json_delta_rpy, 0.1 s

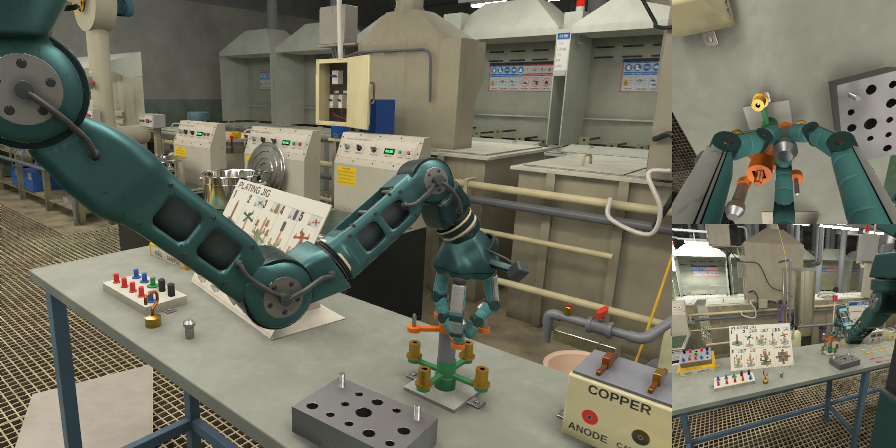R 595 -183 139, 0 0 -100, -79 62 0, 11, tips 0 -12 151, 12 7 152, -13 8 152. Base. Camera -85 -585 491, 69 68 -24, 71 -71 1

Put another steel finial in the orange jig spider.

{"arm": {"grip": 0.00, "thumb": {"thumb_x": 0.0, "thumb_y": -5.5, "thumb_z": 3.0}, "index": {"index_x": 8.0, "index_y": 1.5, "index_z": 4.0}, "middle": {"middle_x": -8.5, "middle_y": 2.5, "middle_z": 5.5}}}
